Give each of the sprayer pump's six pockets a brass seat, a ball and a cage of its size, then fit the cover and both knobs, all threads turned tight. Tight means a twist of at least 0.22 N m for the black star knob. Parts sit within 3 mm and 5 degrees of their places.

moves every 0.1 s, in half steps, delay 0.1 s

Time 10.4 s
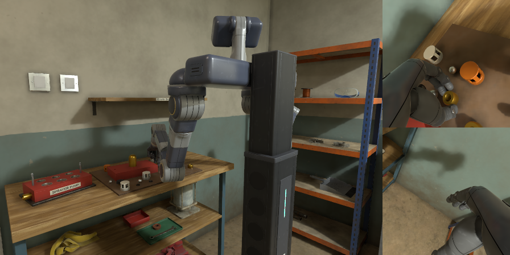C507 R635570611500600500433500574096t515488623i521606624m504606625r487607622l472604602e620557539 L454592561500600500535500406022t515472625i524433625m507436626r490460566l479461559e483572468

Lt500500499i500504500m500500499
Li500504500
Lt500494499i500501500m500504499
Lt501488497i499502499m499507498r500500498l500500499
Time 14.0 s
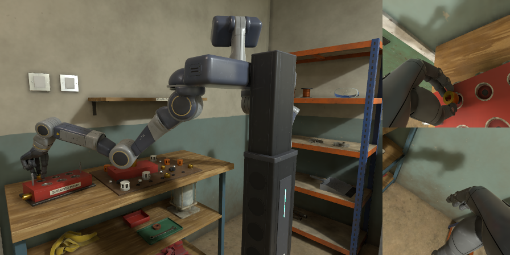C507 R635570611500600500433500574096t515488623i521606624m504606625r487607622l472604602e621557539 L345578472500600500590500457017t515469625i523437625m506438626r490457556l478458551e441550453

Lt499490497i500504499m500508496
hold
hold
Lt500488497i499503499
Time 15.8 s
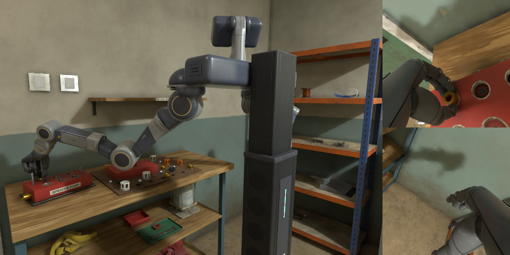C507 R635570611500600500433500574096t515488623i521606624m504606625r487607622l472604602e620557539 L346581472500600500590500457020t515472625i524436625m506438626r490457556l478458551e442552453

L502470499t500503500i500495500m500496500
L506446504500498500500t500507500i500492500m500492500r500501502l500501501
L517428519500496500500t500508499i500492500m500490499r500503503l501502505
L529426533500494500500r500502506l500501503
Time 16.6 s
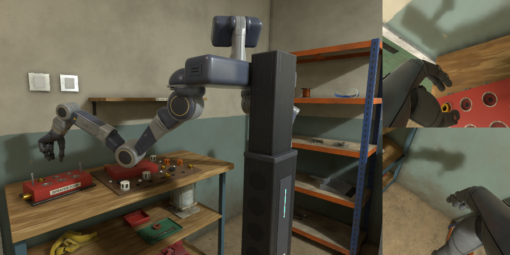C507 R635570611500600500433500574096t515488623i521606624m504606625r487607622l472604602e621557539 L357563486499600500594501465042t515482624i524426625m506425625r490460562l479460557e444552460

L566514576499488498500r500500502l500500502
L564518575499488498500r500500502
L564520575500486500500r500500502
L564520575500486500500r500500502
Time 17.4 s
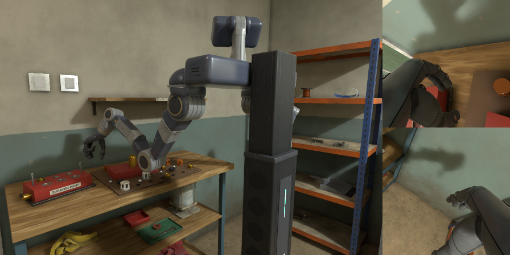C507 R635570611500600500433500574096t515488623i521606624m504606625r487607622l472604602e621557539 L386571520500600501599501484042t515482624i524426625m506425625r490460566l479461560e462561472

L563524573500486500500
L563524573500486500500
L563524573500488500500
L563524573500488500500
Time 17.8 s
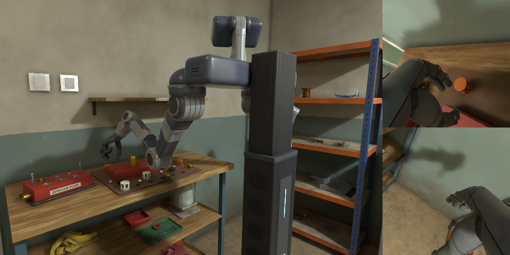C507 R635570611500600500433500574096t515488623i521606624m504606625r487607622l472604602e620557539 L400577537500600500600500494042t515482624i524426625m506425625r490460566l479461560e468561478

L562524572502488499500
L558524567502488499500
L545522551500490500500
L529520533500494500500
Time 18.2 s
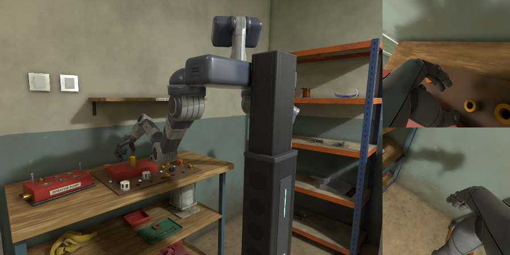C507 R635570611500600500433500574096t515488623i521606624m504606625r487607622l472604602e620557539 L413582552500600500600500503042t515482624i524426625m506425625r490460566l479461560e473557485

L515514515
hold
hold
hold
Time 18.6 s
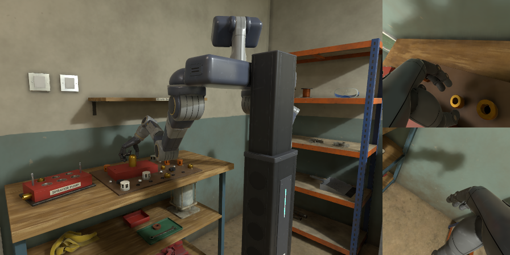C507 R635570611500600500433500574096t515488623i521606624m504606625r487607622l472604602e620557539 L416585556500600500600500504042t515482624i524426625m506425625r490460566l479461560e475555488

hold
hold
hold
L498498496
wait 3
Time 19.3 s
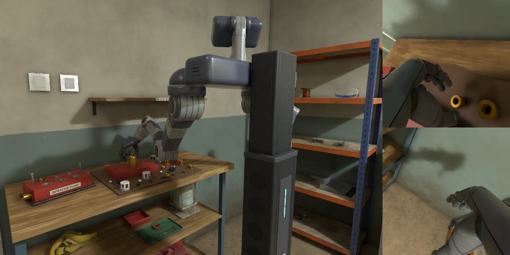C507 R635570611500600500433500574096t515488623i521606624m504606625r487607622l472604602e620557539 L416585556500600500600500504042t515482624i524426625m506425625r490460566l479461560e475555488

L500514496t500495500i500505500m500505500
L500530496
L500534496t500495500i500505500m500505500
L499524498t500496500i500505500m500505500
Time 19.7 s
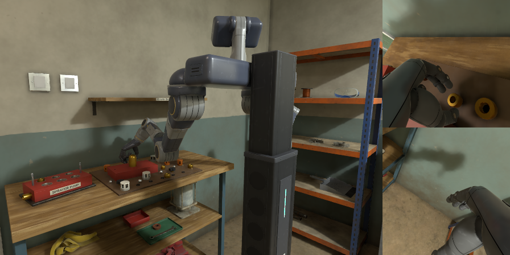C507 R635570611500600500433500574096t515488623i521606624m504606625r487607622l472604602e620557539 L416589555500600500600500504033t515478624i524430625m506429625r490460566l479461560e475556487

L501512497t500496500i500505500m500505500
Lt500496500i500505500m500505500
Lt500496500i500505500m500505500
Lt500496500i500505500m500505500
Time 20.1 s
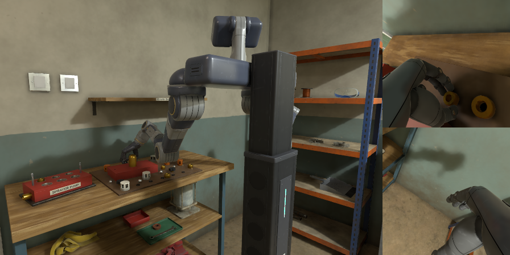C507 R635570611500600500433500574096t515488623i521606624m504606625r487607622l472604602e620557539 L416591555500600500600500504023t515473624i524436625m506435625r490460566l479461560e475557486

Lt499500500i500501500m500505500
Lt500496499i499501499m500501499
Lt501490497i499503498m500503498r500500498l500500498
Lt501488497i499504499r500500497l501500497
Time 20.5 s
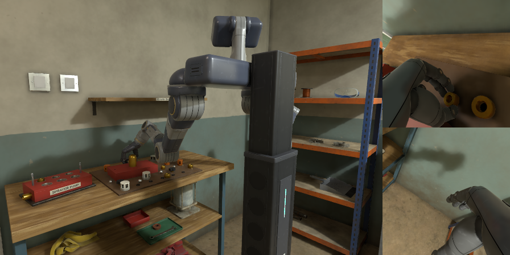C507 R635570611500600500433500574096t515488623i521606624m504606625r487607622l472604602e620557539 L416591555500600500600500504020t515473625i524437625m506438625r490460566l479461560e475557486

L498494496m500504498r500500497
L495474489i499506499r500500497l501499497
L491452478t501491498m499505498r500500497
L481440454r500500497l500500498
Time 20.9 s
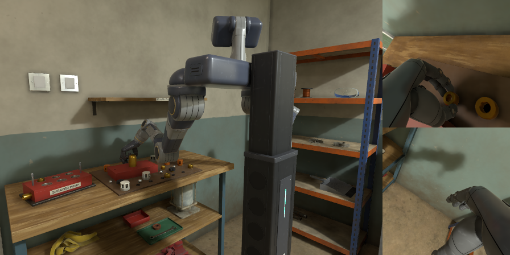C507 R635570611500600500433500574096t515488623i521606624m504606625r487607622l472604602e620557539 L415588554500600500600500504019t515471624i524437626m507437625r490460562l479460556e475557486

L471442430500502500500r500500497l500500498
L465450415500504500500t501488497i499506498m500505498l500500498
L462458408500504500500t501487497i499507498m500505498r500499497l500499498
L459462407500504500500m500506498l500499498
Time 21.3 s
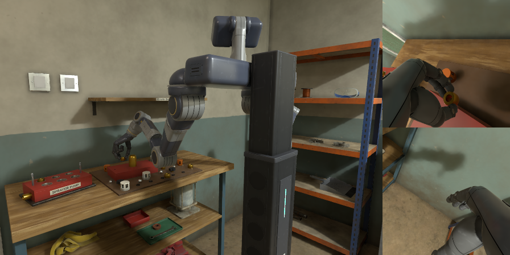C507 R635570611500600500433500574096t515488623i521606624m504606625r487607622l472604602e620557539 L409576539500600500600500502018t515471624i524438625m506438625r490460559l479460553e473560481

L458466409500504500500
L454468411500504500500t501487496r499499499l500499499
L448470411499504498500l500499499
L441474414500504500500
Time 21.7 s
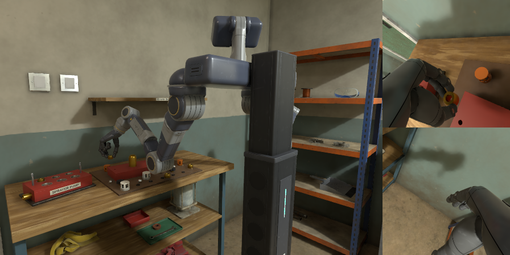C507 R635570611500600500433500574096t515488623i521606624m504606625r487607622l472604602e620557539 L399569520500600501600500499018t515471624i524438626m506438625r490459557l478458552e470564474

L436478418500504500500r500498499
L429482423498504501500
L423486428498504501500
L419492434500504500500
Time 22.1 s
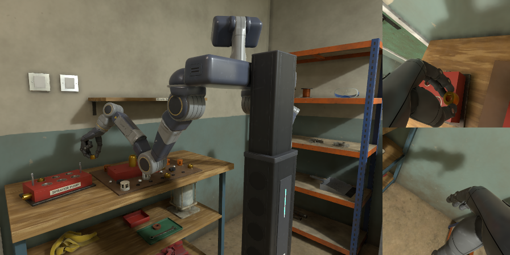C507 R635570611500600500433500574096t515488623i521606624m504606625r487607622l472604602e620557539 L384565503500600500600500496018t515471624i524438626m506438625r490457556l478458551e463563470

L416496438
L413502441501504502500
L414512445501504502500
L425534451501504502500
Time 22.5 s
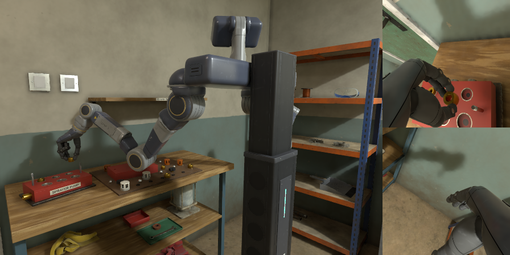C507 R635570611500600500433500574096t515488623i521606624m504606625r487607622l472604602e620557539 L365565490500600500600500493018t515471624i524438626m506438625r490457556l478458551e453557466

L440554460
L464558476
L485548491
L497528499
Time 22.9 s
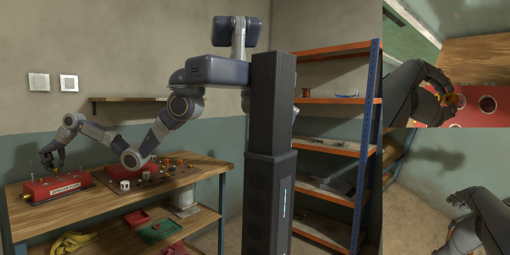C507 R635570611500600500433500574096t515488623i521606624m504606625r487607622l472604602e621557539 L354575483500600500600500491018t515471624i524438626m506438625r490457556l478458551e449556462

L501510497500500500500
hold
hold
L502502499
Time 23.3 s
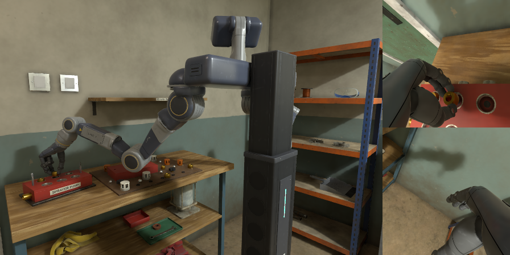C507 R635570611500600500433500574096t515488623i521606624m504606625r487607622l472604602e621557539 L354578483500600500600500491018t515471624i524438626m506438625r490457556l478458551e449557461

L503506501
L502512499
L502514499
L501510497
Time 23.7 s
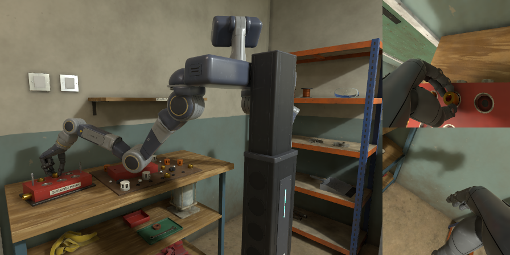C507 R635570611500600500433500574096t515488623i521606624m504606625r487607622l472604602e621557539 L354580483500600500600500491018t515471624i524438626m506438625r490457556l478458551e450557461

hold
Lt502488497i499508497
hold
hold
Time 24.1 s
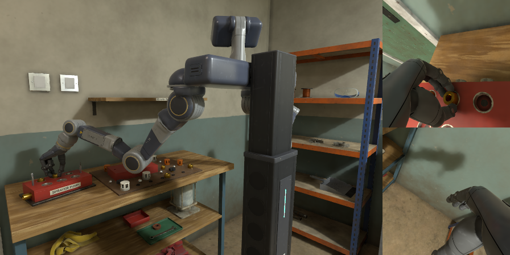C507 R635570611500600500433500574096t515488623i521606624m504606625r487607622l472604602e621557539 L354581483500600500600500491018t515470624i524438625m506438625r490457556l478458551e450558461

hold
L504498498
hold
hold
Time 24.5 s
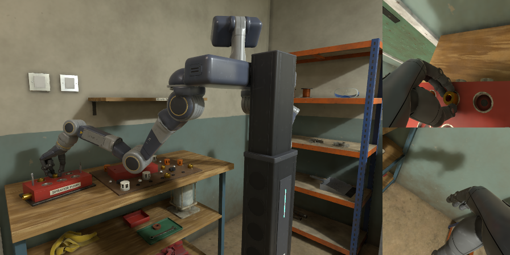C507 R635570611500600500433500574096t515488623i521606624m504606625r487607622l472604602e621557539 L354581483500600500600500492018t515470624i524438625m506438625r490457556l478458551e450558461

Lt502491498i499506499m500505498
Lt501497499i500502499m500502499
L502496499t500501500i500499500m500499500
L502490499t500502500i500498500m500498500
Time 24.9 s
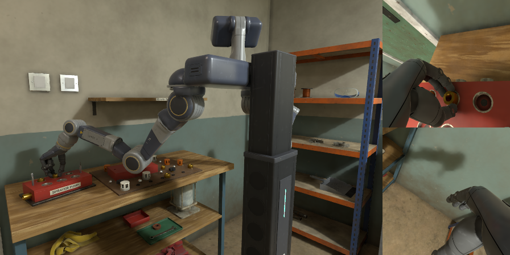C507 R635570611500600500433500574096t515488623i521606624m504606625r487607622l472604602e620557539 L355581483500600500600500492019t515471624i525437625m506437625r490457556l478458551e450558461

L504470500t500503500i500497500m500497500
L509448505500502500500t500504500i500496500m500496500
L525434518500504500500t500511500i500488500m500487500r500502504l501502503
L544434534500506500500t500510500i499489500m500488500l500501503
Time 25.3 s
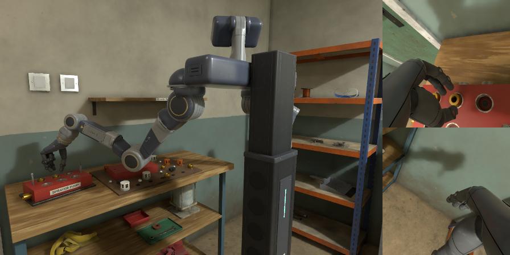C507 R635570611500600500433500574096t515488623i521606624m504606625r487607622l472604602e621557539 L356573485500600500600500491027t515475624i525433625m506433625r490457556l478458551e449556462

L561456548500510500500r500502507l501502505
L572486559500512500500r500500504l500501503
L578506563502512499500i500499500r500500502
L579512565502512499500r500500502l500500502
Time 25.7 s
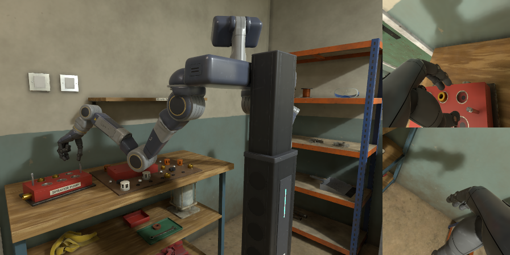C507 R635570611500600500433500574096t515488623i521606624m504606625r487607622l472604602e621557539 L370566496499600500599501483046t515484624i524423625m506422625r490459562l478460556e453558466

L577516565499512498500
L575516566499512498500r500500502
L571516568500512500500r500500502l500500502
L569516571500512500500
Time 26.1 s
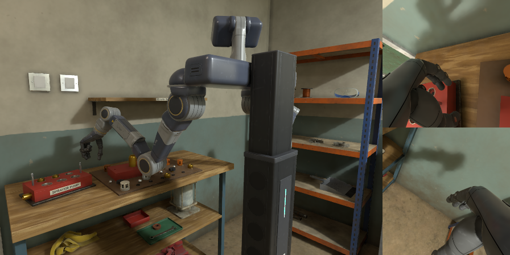C507 R635570611500600500433500574096t515488623i521606624m504606625r487607622l472604602e621557539 L387569511500600500597500474047t515484624i524423625m506422625r490459564l478460558e463563468

L566516575502512499500
L562514576502512499500l501501501
L559514579499512498500
L558514582499512498500
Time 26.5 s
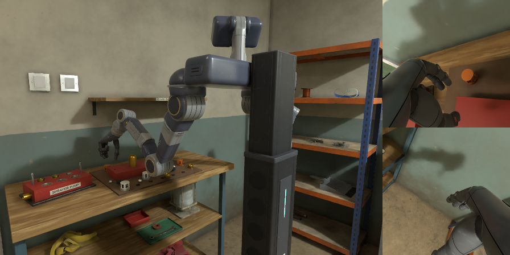C507 R635570611500600500433500574096t515488623i521606624m504606625r487607622l472604602e620557539 L401573528499600500594501466047t515484624i524423625m506422625r490459566l479461560e469566471

L556514583502510499500
L552514584502510499500
L551514585500512500500
L550514583500512500500
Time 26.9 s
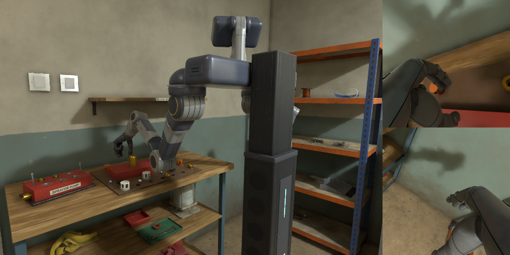C507 R635570611500600500433500574096t515488623i521606624m504606625r487607622l472604602e620557539 L413576547500600500591500458047t515484624i524423625m506422625r490459566l479461560e472563476

L547520582502512499500
L544524575503510501500
L533530553503508501500
L519530531
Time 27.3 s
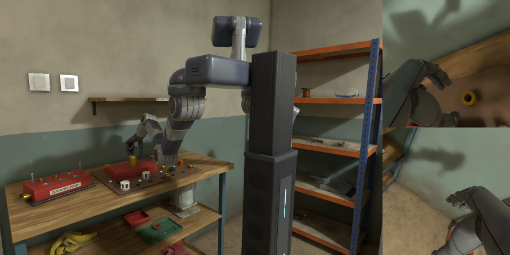C507 R635570611500600500433500574096t515488623i521606624m504606625r487607622l472604602e620557539 L423581564500600500587500451047t515484624i524423625m506422625r490459566l479461560e475559483

L507518512500502500500
hold
hold
L500498496
L500502496t500496500i500504500m500504500
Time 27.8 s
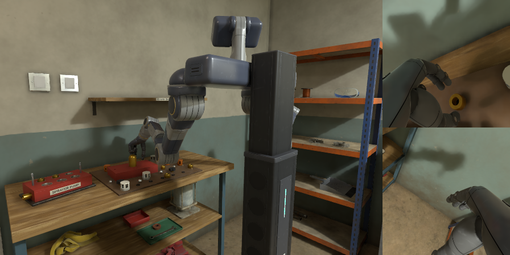C507 R635570611500600500433500574096t515488623i521606624m504606625r487607622l472604602e620557539 L425585567500600500586500450047t515484624i524423625m506422625r490459566l479461560e476559485

L498516496t500495500i500505500m500505500
L498530494i500505500m500505500
L498532494t500496500i500505500m500505500
L498524496t500496500i500505500m500505500
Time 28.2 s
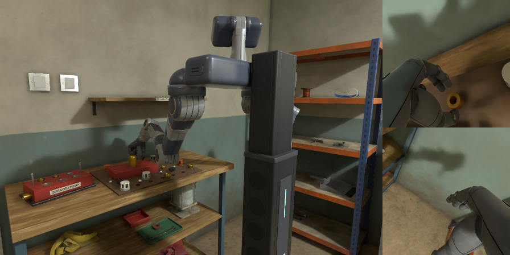C507 R635570611500600500433500574096t515488623i521606624m504606625r487607622l472604602e620557539 L425588567500600500586500450038t515480624i524427625m506427625r490459566l479461560e476560483

L500512496i500505500m500505500
L501502497t500496500i500505500m500505500
Lt500496500i500505500m500505500
L499498498t500496500i500505500m500505500
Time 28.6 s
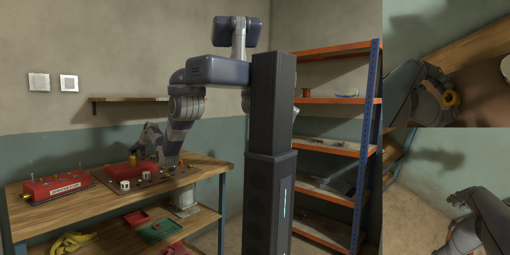C507 R635570611500600500433500574096t515488623i521606624m504606625r487607622l472604602e620557539 L424592567500600500586500450028t515476624i524433625m506433625r490459566l479461560e476561483

Lt501500500i500501500m500501500
Lt501494499i499503499m500502499l500500499
Lt501488497i499505498m500504498r500500497l500500497
Lt501484496i499507498m500506497l501500497
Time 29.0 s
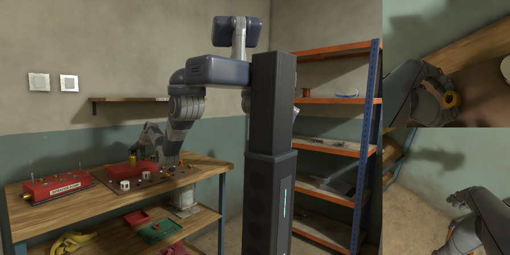C507 R635570611500600500433500574096t515488623i521606624m504606625r487607622l472604602e620557539 L424592567500600500586500450026t515476625i524435626m506435626r490459566l479461560e476560483

Lr500500497
Li499508498m500507498r500500497l501499497
hold
Lr500500497l500500498
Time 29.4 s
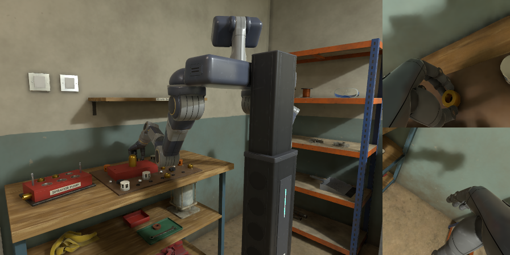C507 R635570611500600500433500574096t515488623i521606624m504606625r487607622l472604602e620557539 L424592567500600500586500450024t515474624i524435625m506436625r490459562l479461556e476560483

L499498498r500500497l500500498
hold
Lr500499497l500499498
hold
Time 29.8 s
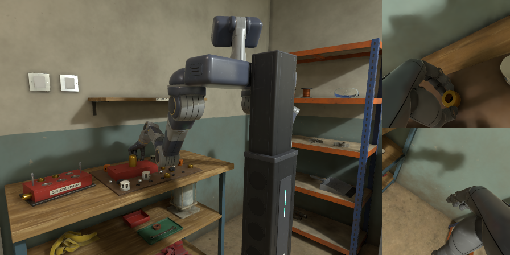C507 R635570611500600500433500574096t515488623i521606624m504606625r487607622l472604602e620557539 L424592567500600500586500450023t515474624i524436625m506436626r490460559l479460553e476560483

L495486489
L486468478r499499499l500499499
L473454457502498499500
L462452435502496499500
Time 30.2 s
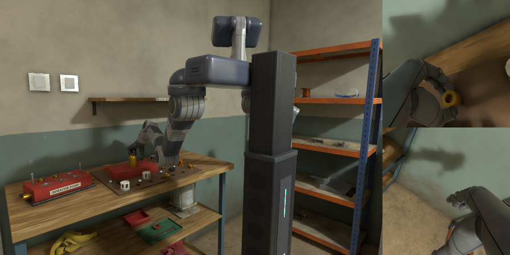C507 R635570611500600500433500574096t515488623i521606624m504606625r487607622l472604602e620557539 L423589565500600500586500450023t515474624i524436625m506436626r490458557l479459552e476561482

L452456420500494500500
L448460416500494500500
L448462416499496498500
L448462416499496498500
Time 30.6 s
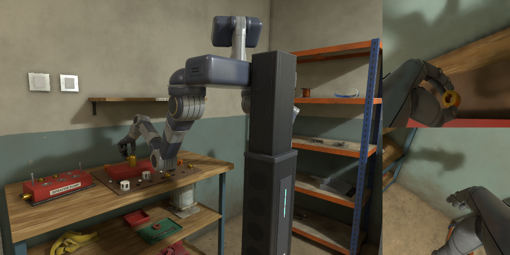C507 R635570611500600500433500574096t515488623i521606624m504606625r487607622l472604602e620557539 L413579550500600501588501453023t515474624i524436625m506436626r490458556l478459551e473563477

L447464414500494500500
L446468412500494500500
L446470412498494501500
L446472412498496501500
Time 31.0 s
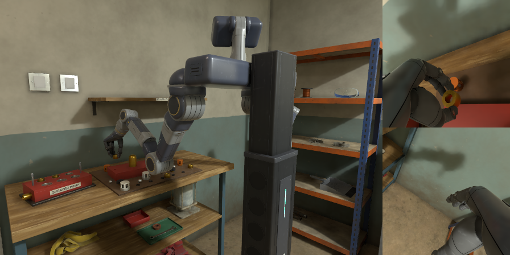C507 R635570611500600500433500574096t515488623i521606624m504606625r487607622l472604602e620557539 L402572531500600501590500456023t515474624i524436625m506436626r490458556l478459551e469564472

L443476411500494500500
L443478411500494500500
L445482410500494500500
L445486410500496500500
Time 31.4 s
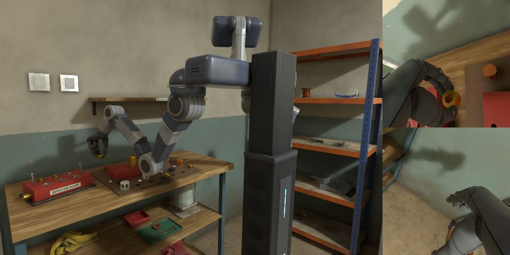C507 R635570611500600500433500574096t515488623i521606624m504606625r487607622l472604602e620557539 L389566512500600500592500460023t515474624i524436625m506436626r490458556l478459551e463564468

L443490411500496500500
L443492411500494500500
L445496408500494500500
L445498408500494500500
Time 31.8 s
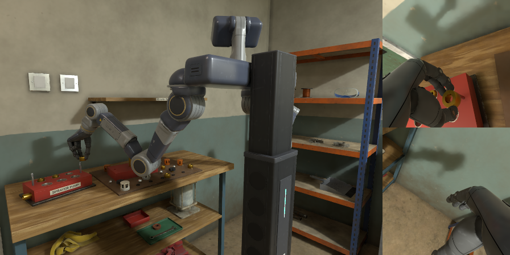C507 R635570611500600500433500574096t515488623i521606624m504606625r487607622l472604602e621557539 L377564493500600500593500464023t515474624i524436625m506436626r490458556l478459551e457562463

L443502409500494500500
L443506411501494502500
L450522417
L457544429500496500500
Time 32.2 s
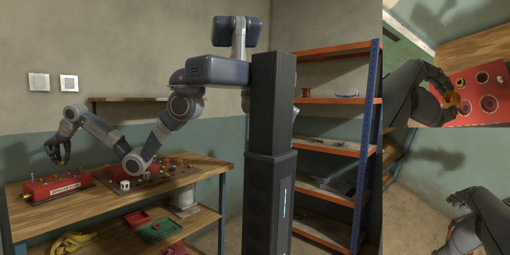C507 R635570611500600500433500574096t515488623i521606624m504606625r487607622l472604602e621557539 L365565474500600500595500468023t515474624i524436625m506436626r490458556l478459551e450559457

L469556450
L485554474
L496538491
L500516496
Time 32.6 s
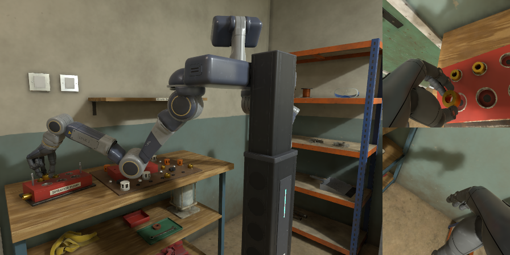C507 R635570611500600500433500574096t515488623i521606624m504606625r487607622l472604602e621557539 L358576463501600501595500469023t515474624i524436625m506436626r490458556l478459551e449560453

hold
hold
L502504499
L500508500
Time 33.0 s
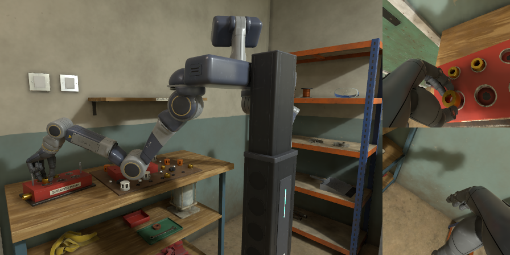C507 R635570611500600500433500574096t515488623i521606624m504606625r487607622l472604602e620557539 L358578463500600500595500469023t515474624i524436625m506436626r490458556l478459551e450561452

L500512500
L500514500t503485497m500507497r500499499
L501510497
L501502497
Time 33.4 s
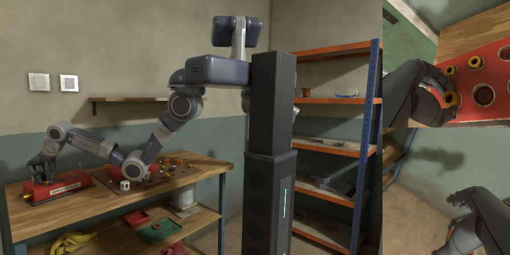C507 R635570611500600500433500574096t515488623i521606624m504606625r487607622l472604602e620557539 L357581463500600500595500469023t515474624i524436625m506436625r490458556l478459551e451561452

hold
hold
Lt500493498i499504499m500503499
L501496497t499500500i500501500m500501500
